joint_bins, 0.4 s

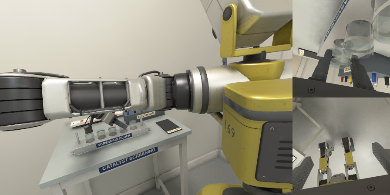R joints 136 33 -105 97 -51 98 -119, 384 -125 279, 0 0 -100, 0 -100 0, 110. L joints 75 138 -93 123 -45 57 102, 210 433 66, 49 -46 -74, 69 73 0, 35. Torso joints 349. Base. Camera -318 195 346, 94 19 -27, 17 -98 -11

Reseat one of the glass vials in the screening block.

128 127 128 128 128 127 128 255 99 126 197 118 123 169 162 63 129 128 128 128
